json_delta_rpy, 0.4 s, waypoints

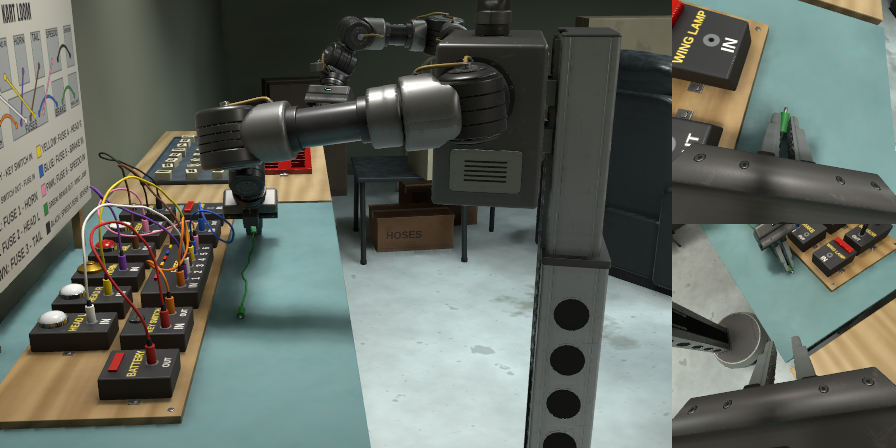R 462 -388 180, 8 64 -76, 99 -13 0, 23. L 545 -96 17, 17 -62 -77, -97 -26 0, 11. Base. Camera 10 1455 536, 21 -93 -30, -98 -22 -1

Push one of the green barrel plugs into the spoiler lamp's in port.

{"right": {"position": {"x": 0.0, "y": -0.1, "z": 0.0}, "rotation": {"roll": 0.1, "pitch": -0.1, "yaw": 0.0}}, "left": {"position": {"x": -37.7, "y": -30.9, "z": 74.2}, "rotation": {"roll": 1.2, "pitch": -7.3, "yaw": -11.4}, "grip": 0.00}}
